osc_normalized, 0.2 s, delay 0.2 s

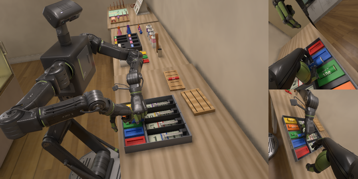R 353 -344 181, 1 0 -100, 63 78 0, 59, tips 15 10 124, 24 84 125, 7 84 126, -10 40 66, -21 39 59. L 384 -186 65, -1 -1 -100, -26 97 0, 8, tips 18 -30 107, 18 -62 108, 6 -45 63, -10 -42 55, -22 -42 51. Base. Camera 598 -1096 847, -19 83 -53, 98 14 -12

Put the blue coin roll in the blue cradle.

[0.000, 0.000, 0.000, 0.000, 0.000, 0.000, -0.22, 0.000, 0.000, 0.000, 0.000, 0.000, 0.000, 0.000, 0.000, 0.000, 0.000, 0.000, 0.000, 0.000, 0.000, 0.000, -0.017, -0.055, -0.004, 0.000, 0.000, 0.000, 1.00, 0.000, 0.000, 0.000, 0.000, 0.000, 0.000, 0.000, 0.000, 0.000, 0.000, 0.000, 0.000, 0.000, 0.000, 0.000, 0.000, 0.000, 0.000]
